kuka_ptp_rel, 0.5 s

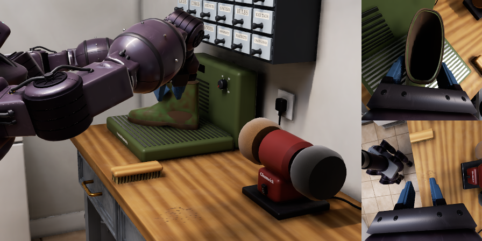R joints 114 21 -60 74 -63 88 -54, 560 195 324, -35 36 -87, 71 70 0, 36. L joints -45 61 65 96 108 -58 -36, 331 763 185, 71 -1 -70, -1 -100 0, 71. Torso joints 181. Camera 1011 -911 614, -34 90 -29, 93 36 1

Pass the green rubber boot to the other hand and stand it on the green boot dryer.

L: PTP_REL {A1 -0.29, A2 -0.20, A3 0.58, A4 0.08, A5 0.18, A6 -0.41, A7 -0.07}
L: GRIP(94.0)
